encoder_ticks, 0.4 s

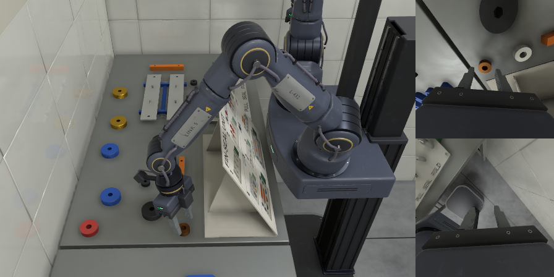R joints 98 -19 -2 130 4 49 -62, 30 -441 1043, 0 -1 -100, -65 -76 0, 43. L joints -8 46 -28 96 -11 47 -33, 448 309 898, -18 10 -98, -50 -86 0, 48. Torso joints 580. Base. Camera 405 976 1759, -2 -76 -65, -100 3 0
3164,1827,2029,3528,2092,2609,1348,43,1955,2570,1732,3138,1926,2587,1668,48,580,0,0,2048

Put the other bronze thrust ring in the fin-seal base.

3164,1828,2028,3528,2092,2609,1346,43,1969,2599,1738,3138,1928,2555,1670,48,580,0,0,2048
